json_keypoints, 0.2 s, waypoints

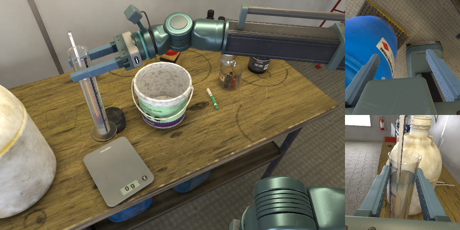R 1040 18 438, 83 53 -17, 54 -84 0, 41. L 637 247 240, 0 0 -100, 0 -100 0, 80. Camera 747 384 786, 14 -63 -76, -97 -22 1
{"right": {"points": [940.9, -45.8, 458.0, 1023.9, 43.8, 437.9, 1057.0, -7.8, 437.7]}, "left": {"points": [637.2, 247.4, 360.2, 637.0, 197.4, 240.2, 637.0, 297.4, 240.2]}}

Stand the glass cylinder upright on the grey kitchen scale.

{"right": {"points": [940.4, -45.9, 458.0, 1034.1, 26.9, 437.4, 1045.6, 8.9, 437.3]}, "left": {"points": [636.3, 247.2, 359.2, 636.2, 197.2, 239.2, 636.2, 297.2, 239.3]}}
